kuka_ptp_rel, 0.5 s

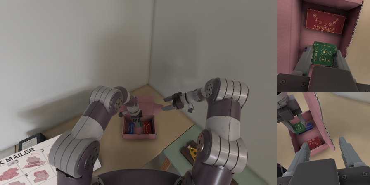R joints 20 34 15 92 -118 -60 44, 521 -171 240, 25 72 -64, 95 -30 3, 69. L joints -20 29 37 78 17 34 -83, 458 7 117, 0 -17 -99, -100 -1 1, 48. Torso joints 743. Base. Camera 25 -1 824, 72 0 -69, 1 -100 0

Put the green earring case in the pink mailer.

R: PTP_REL {A1 -2.59, A2 13.58, A3 -7.17, A4 -18.08, A5 -11.74, A6 -15.73, A7 4.84}
L: PTP_REL {A1 -0.07, A2 -0.26, A3 0.10, A4 0.26, A5 0.02, A6 -0.17, A7 0.03}
L: GRIP(37.9)
